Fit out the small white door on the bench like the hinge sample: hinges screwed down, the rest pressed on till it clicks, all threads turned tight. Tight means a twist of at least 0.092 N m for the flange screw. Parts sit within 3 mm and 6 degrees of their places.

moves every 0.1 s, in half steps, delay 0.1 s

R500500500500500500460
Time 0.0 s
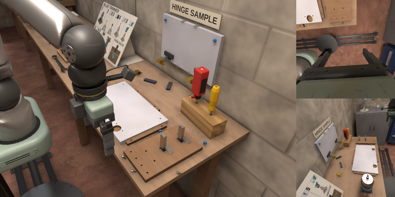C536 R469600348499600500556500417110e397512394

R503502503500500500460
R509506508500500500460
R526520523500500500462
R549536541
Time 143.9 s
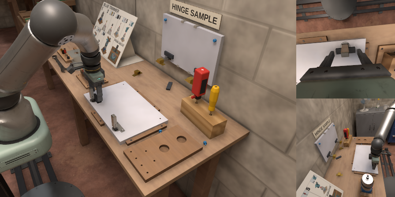C536 R443646458500600500444500583075e446540381

R499500498493500511500
R497502499481500527500
R497502497472500543500
R497502499470500550500
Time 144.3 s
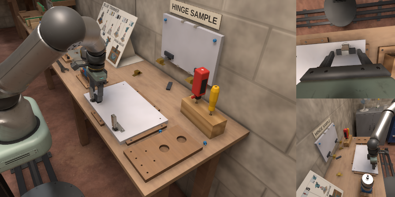C536 R442646458485598490444500583075e450544383

R495504497471500547500
R496510499479500532500
R497514499489500516500
R499512498496500506500
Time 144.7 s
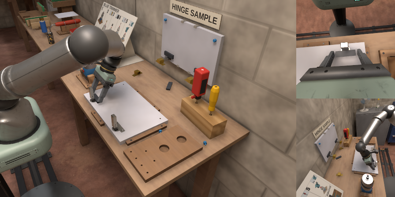C536 R442648457458587473445499583075e461558391

R501508502498500501460
R500502500500500500460
R500500500500500500460
R500500500500500500490
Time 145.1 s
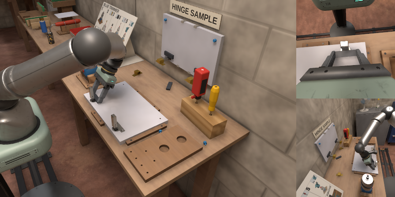C536 R442649457456585472444499583066e462560392

R500500500500500500490
R500500500500500500490
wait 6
R500498500
R500496500
hold
hold
hold
R500496500500502500510
R500496500500502500509
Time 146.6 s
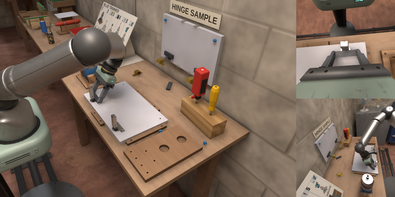C536 R442649457457586472444499583066e462560392

R500498500500500500500
hold
hold
hold
R502496499
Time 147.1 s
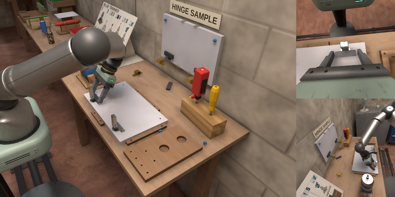C536 R442648457456586472445499583075e462559392

R505492503500504500500
R520484508501516497500
R538480515501530496500e494496481
R563486526503550495500
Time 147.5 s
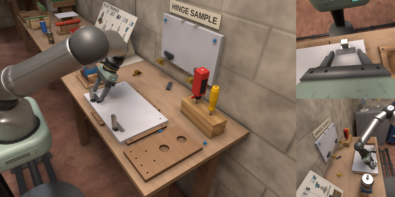C536 R445646459455586476452500588075e461558391

R583496534502566493460
R590500536501574491460
R591502535501574491470
R592502537499574492500
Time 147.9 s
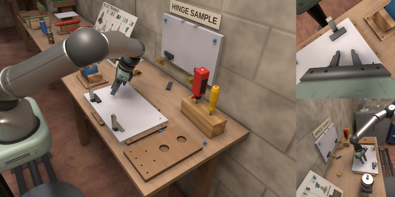C536 R463645466454589501501500600035e460558387

R592500537498574492500
R590500538497574490500
R592502537495576491500e497490518
R592502537494576494500
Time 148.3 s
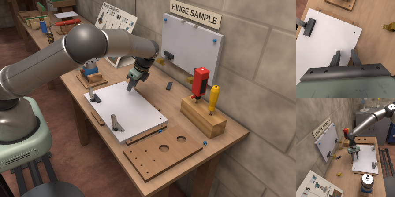C536 R483645474467592522555500584034e460556389

R592502537494574494500
R590500538494574494500
R590500538492574494500
R590502538491574497500
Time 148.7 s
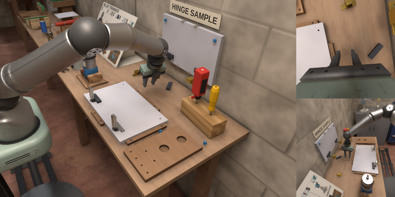C536 R503645482486594531592500540034e460554397

R590502538491574499500
R585502535491570499500
R574500533494562500500
R549500522496540499500
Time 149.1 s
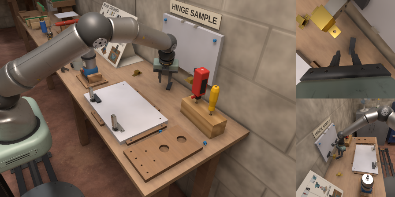C536 R523645490503596527599500487034e460556413

R524502509497520499500
R509500503
R503500501500502500500
hold
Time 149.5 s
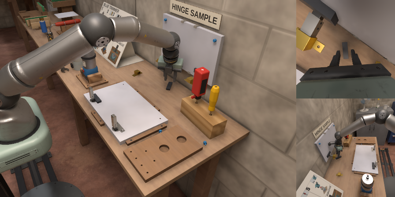C536 R528645492507596525596500472034e461558420

hold
hold
R498504501
R499510503
R499524504498500501500
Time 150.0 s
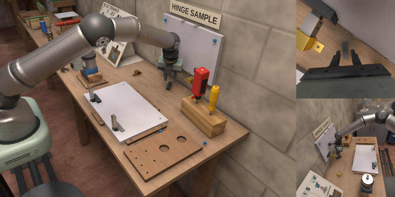C536 R528646492507596525596500472034e461558420

R499536504e509520503
R499534503
R499524498
R500516500
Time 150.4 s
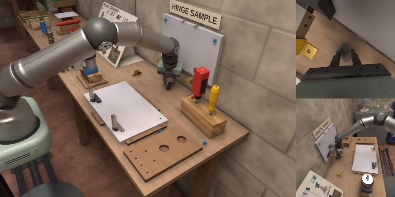C536 R528652493507597525596500472034e462561421

R500508500
R500502500
hold
hold
R500500500500500500466
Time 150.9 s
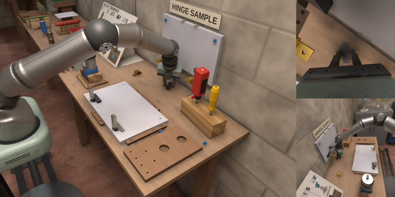C536 R527654493507597525596500472034e463562421

hold
hold
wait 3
R500496500
R500488500
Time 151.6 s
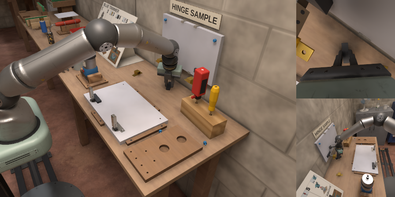C536 R527654493507597525596500472019e463562421

R497474497500498500500
R490462489500494500500
R470462468500486500500
R449470445500476500500
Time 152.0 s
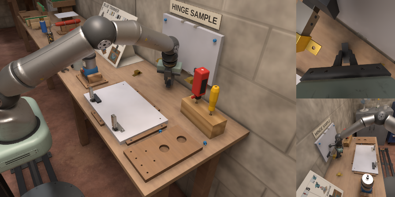C536 R527649492507597525597500474019e461559419

R434484427500468500500
R422496416500464500500
R418500411501462502500e468460409
R416498410501462502500e466466410
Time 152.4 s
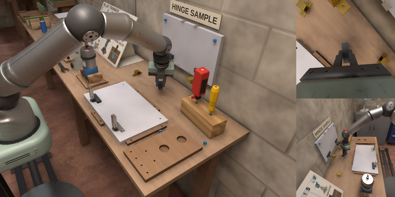C536 R513645477502597526600499496019e455547404

R418500409499462503500
R418500409498460501500
R418500411500460500500
R422502414501462502500
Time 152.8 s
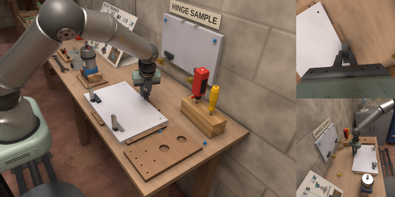C536 R495644457494597525597499525019e446539386

R435508431501470502500
R454516450501478502500
R474520473498488501500
R491520490498496501500
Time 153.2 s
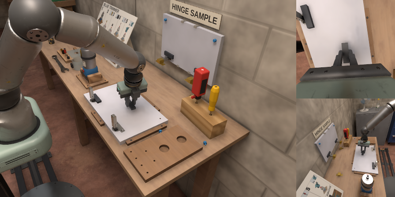C536 R481646442488597523588500547019e438536374

R499514498
hold
hold
R501500502
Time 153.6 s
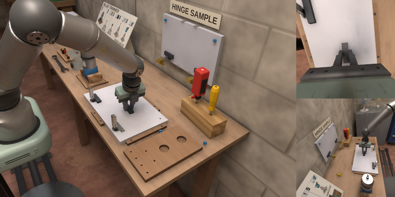C536 R479649440487597522588500548019e439537374

hold
hold
R500500500500500500510
hold
hold
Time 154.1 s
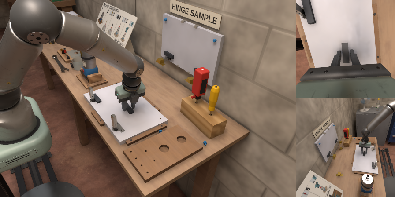C536 R479649440488597522588500548029e439537374

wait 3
R500496500
R500490500500502500500
R500480500499512498500
R499472498497526499500
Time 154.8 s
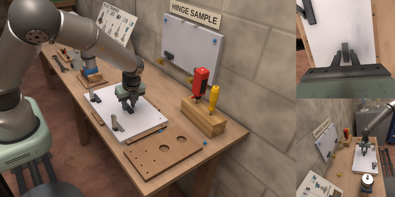C536 R479648440488597523588500547029e438536374

R499478498493548498500
R502488499489564497540e464456550
R500492500487572500540
R501494497487576500531
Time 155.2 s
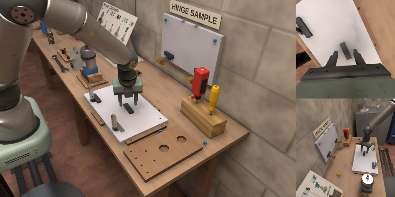C536 R479644440498598519600500509065e431528381

R502496499486578502500
R500496500487576504500
R502494499489576506500
R499494498490576508500
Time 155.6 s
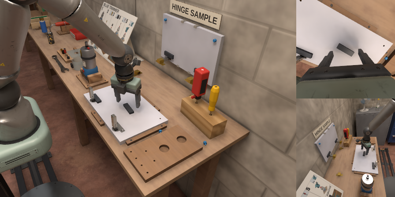C536 R480642440504600508588500452081e425522395

R499496498490572509500
R500496500492562509500
R502498499496542506500
R500500500499522503500
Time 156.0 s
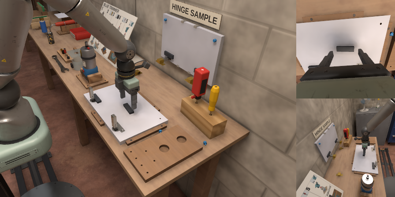C536 R480641440501600501554500416081e424520403

hold
hold
R500500500500500500500
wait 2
R500504500e506504494
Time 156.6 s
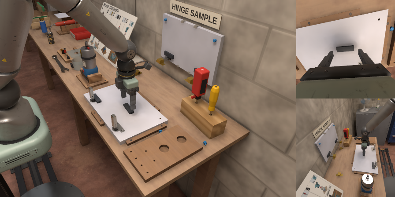C536 R480641440500600500548500412081e424521404

R500510500
R500524500
R499534503
R498534501
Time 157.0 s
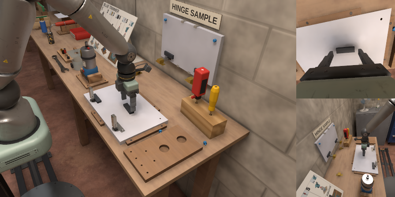C536 R480645440500600500548500413081e426522404

R500526500
R500516500
R500506500
hold
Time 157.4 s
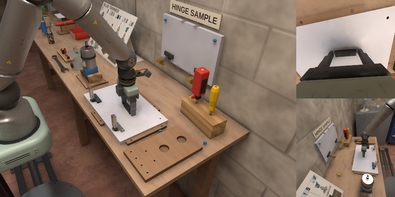C536 R480650440500600500548500413081e430524404

R500500500
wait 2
R500500500498500501460
R500500500498500501460
R500500500500500500460
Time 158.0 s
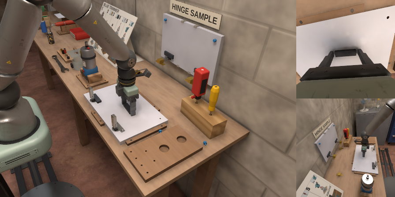C536 R480650440500600500548500413066e430524405

R500500500500500500490
R500500500500500500490
R500500500500500500490
R500500500
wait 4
R500496500
R500492500
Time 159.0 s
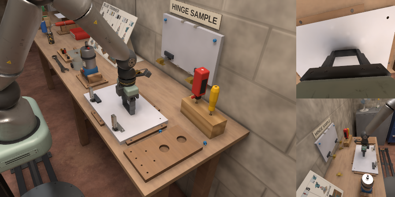C536 R480650440500600500548500413066e430524405

R499478498
R498464492500498500500
R493460471500496500500
R487468447500494500500
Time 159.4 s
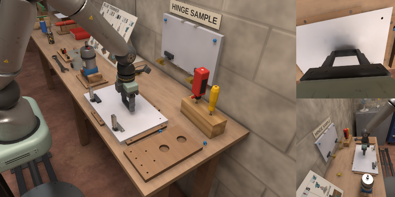C536 R479644438500600500549500413066e427522404

R481480422500494500500
R478490406500492500500
R477496411500492500500
R482500426500494500500
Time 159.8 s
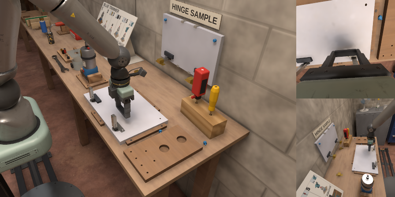C536 R475640421500600500554500416066e417517398

R489506453500496500500
R495510478
R498508494
hold
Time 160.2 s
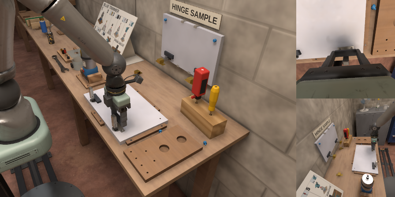C536 R473642412500600500556500417066e414516395

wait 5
R500502500
R500506500
R500518500499498503500
R500526500
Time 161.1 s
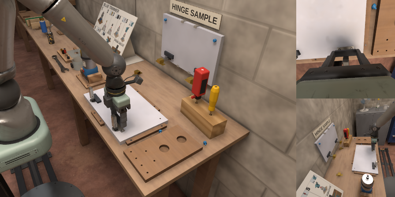C536 R473642412500600500556500417066e414516395

R500528500
R498526501
R500520500
R500514500
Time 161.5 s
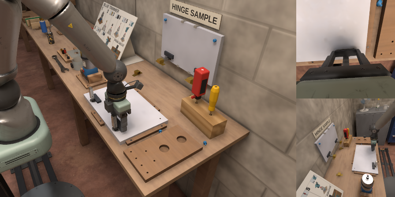C536 R473648412499600500557500418066e419519394

R500508500
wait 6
R500504500
R500506500
R500510500
R500514500e510508491
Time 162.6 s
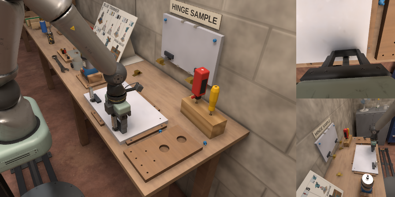C536 R473650412499600500557500418066e421519394

R500518500
R502520499
hold
R502522499
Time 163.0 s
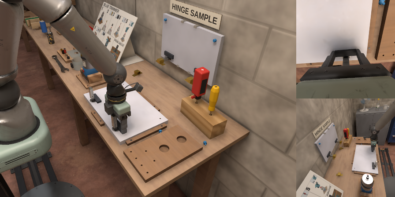C536 R472650412499600500557500418066e421520393

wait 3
R502520499
R502514499
R502510499
R502504499
R502500499
R502498499
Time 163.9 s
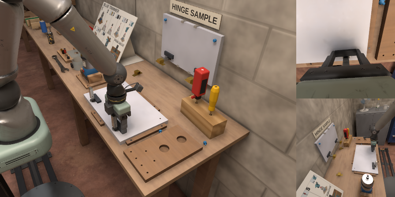C536 R472650412499600500557500418066e421520393

R502496499
hold
R500496500
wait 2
R500496500500500500510
R500496500500500500509
hold
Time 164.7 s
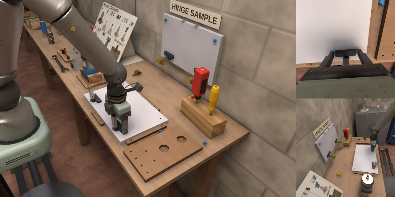C536 R473650412500600500557500418076e421520393

hold
R500502500
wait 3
R500496500
R500488506
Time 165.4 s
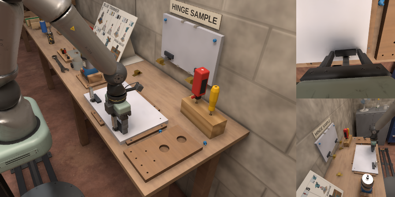C536 R473649412499600500557500418075e420520393

R500474525
R500462546
R502462577
R504470604500498500465
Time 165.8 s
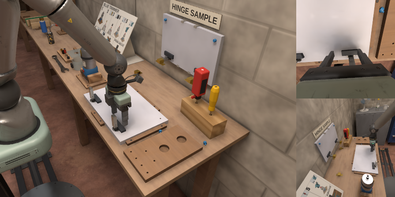C536 R473643420500600499557500418075e417518396

R508484615
R511496618502496499500
R514504622
R514506622500496500500
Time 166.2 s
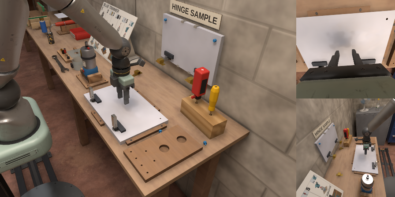C536 R475640445500600500559500419040e421519404

R512506622500494500500
R512506622e550536551
R514506620502496499500e549540553
R516508619502496499500
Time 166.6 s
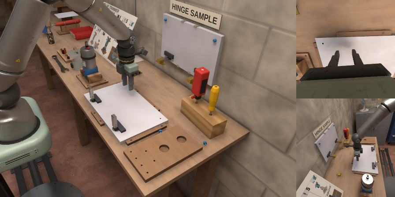C536 R478641472500600499561500421040e431526416

R514506622500496500500
R512506622500496500500
R514506622502494499500
R514506620
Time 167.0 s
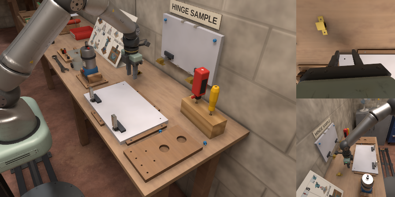C536 R481643499500600499564500423040e440536431

R513506611502496499500
R511506597
R508504565500498500500
R505502534
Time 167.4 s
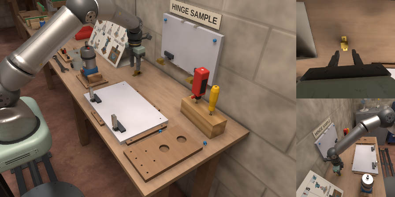C536 R483644522499600500566500424040e444549447

R502500512501498497500
hold
R500498500
hold
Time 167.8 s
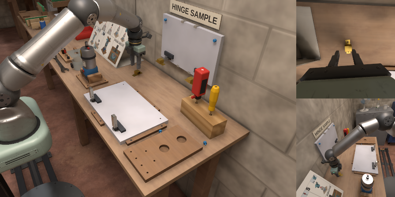C536 R484644525500600500566500425040e444552451

hold
R502500499
R504500499
R509500495
R512500492
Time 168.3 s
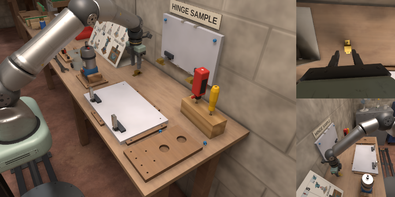C536 R484644525500600500566500425040e444552450

R509500495
R506500498
hold
hold
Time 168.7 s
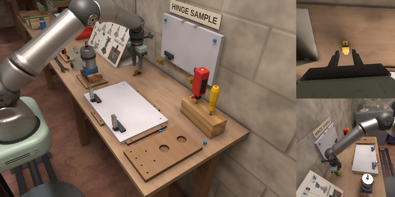C536 R486644524500600500566500425040e445553450

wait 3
R500504500
R497512499
R497528499501502502500
R499540498
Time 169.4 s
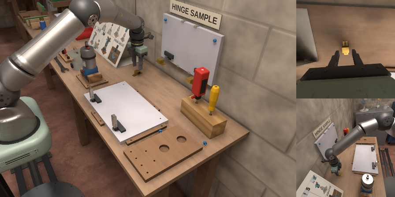C536 R486645523500600500566500425040e445553450

R500540500
R498530501
R500518500
R500508500
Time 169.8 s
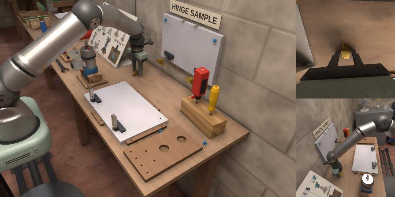C536 R486653523499600500566501425040e446556451

hold
hold
hold
R500500500500500500460
hold
